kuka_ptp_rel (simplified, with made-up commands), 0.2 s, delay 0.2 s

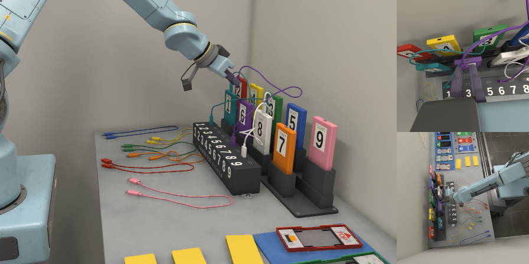R joints -59 40 -41 103 -102 1 136, 640 265 1013, 76 2 -65, 3 -100 0, 11. Torso joints 522. Base. Camera 254 -732 1212, 27 91 -31, 96 -27 3

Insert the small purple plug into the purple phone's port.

PTP_REL {A1 3.60, A2 0.96, A3 4.92, A4 -0.76, A5 -5.54, A6 4.60, A7 2.27}
GRIP(0.0)
